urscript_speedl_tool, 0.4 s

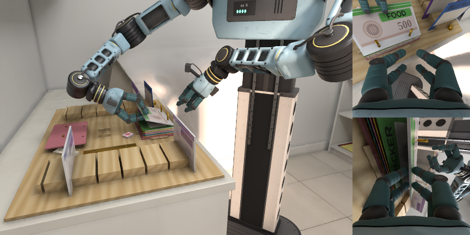R -116 269 783, 87 48 12, 46 -88 15, 3, tips 19 -10 130, 19 10 131, -19 9 130, -19 -11 130. L 25 254 839, -62 71 32, 20 -25 95, 19, tips 19 18 131, 19 -18 131, -19 -18 131, -19 18 131. Base. Camera 1140, -1 34 94, 100 2 0

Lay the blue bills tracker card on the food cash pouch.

speedl(in_tool([0.022, 0.029, -0.048, 0.55, -0.02, -0.08]), a=5) # right
rq_move(219) # right
set_thumb([0.000, -0.011, 0.000]) # right
set_index([0.000, 0.010, 0.000]) # right
set_middle([0.000, 0.008, 0.000]) # right
set_ring([0.000, -0.011, 0.001]) # right
speedl(in_tool([0.000, 0.000, 0.000, 0.00, 0.00, 0.00]), a=5) # left
rq_move(210) # left
set_thumb([0.000, 0.000, 0.000]) # left
set_index([0.000, 0.000, 0.000]) # left
set_middle([0.000, 0.000, 0.000]) # left
set_ring([0.000, 0.000, 0.000]) # left
set_base([0.000, 0.000, 0.000])
